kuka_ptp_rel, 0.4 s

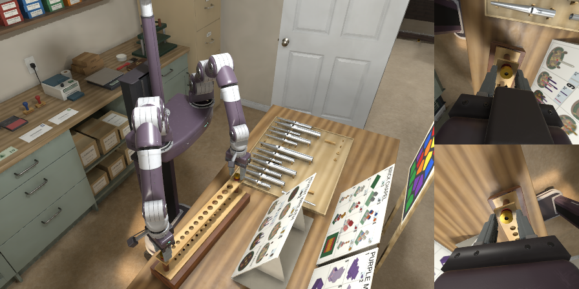R joints 53 38 19 81 0 42 -126, 333 -556 171, 0 1 -100, -95 31 0, 41. L joints -40 43 3 97 0 37 126, 395 -96 170, 0 0 -100, 100 -7 0, 41. Torso joints 827. Base. Camera 784 -1009 1147, -36 68 -63, 88 47 0

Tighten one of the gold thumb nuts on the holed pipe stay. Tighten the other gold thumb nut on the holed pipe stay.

R: PTP_REL {A1 -0.12, A2 0.31, A3 0.60, A4 -0.19, A5 -0.47, A6 -0.90, A7 -35.74}
R: GRIP(13.9)
L: PTP_REL {A1 -0.24, A2 0.37, A3 0.96, A4 -0.83, A5 -0.54, A6 -0.30, A7 36.74}
L: GRIP(14.3)
